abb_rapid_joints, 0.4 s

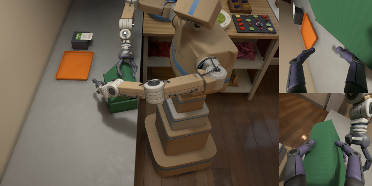R joints 98 39 -104 114 -18 4 157, 402 1 177, 14 86 -49, 95 1 30, 57, tips 0 -38 147, 0 36 147. L joints 92 8 -112 52 -21 30 99, 574 -24 89, 19 -74 -64, -45 52 -73, 59, tips 0 38 146, 0 -37 147. Torso joints 438. Base. Camera 560 1029 1219, -14 -64 -76, -98 22 0
T_ROB_R: MoveAbsJ [97.9,38.6,-104.3,114.5,-17.6,4.5,156.7], vmax, fine, tool0;
T_ROB_R: g_MoveTo 57.3;
T_ROB_R: Set_thumb [0.0,-38.1,146.6];
T_ROB_R: Set_index [0.0,35.7,146.6];
T_ROB_L: MoveAbsJ [92.2,7.7,-112.2,52.3,-20.9,30.3,99.2], vmax, fine, tool0;
T_ROB_L: g_MoveTo 59.3;
T_ROB_L: Set_thumb [0.0,38.4,145.8];
T_ROB_L: Set_index [0.0,-37.4,146.7];
Set_torso [437.8];
Set_base [0.0,0.0,0.0];

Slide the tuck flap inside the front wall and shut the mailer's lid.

T_ROB_R: MoveAbsJ [101.7,32.8,-107.8,110.8,-21.8,0.9,159.2], vmax, fine, tool0;
T_ROB_R: g_MoveTo 56.9;
T_ROB_R: Set_thumb [0.0,-36.6,146.1];
T_ROB_R: Set_index [0.0,36.6,146.8];
T_ROB_L: MoveAbsJ [92.8,7.6,-113.1,52.8,-20.1,30.4,100.5], vmax, fine, tool0;
T_ROB_L: g_MoveTo 59.9;
T_ROB_L: Set_thumb [0.0,38.1,145.8];
T_ROB_L: Set_index [0.0,-37.8,146.8];
Set_torso [434.8];
Set_base [0.0,0.1,0.0];
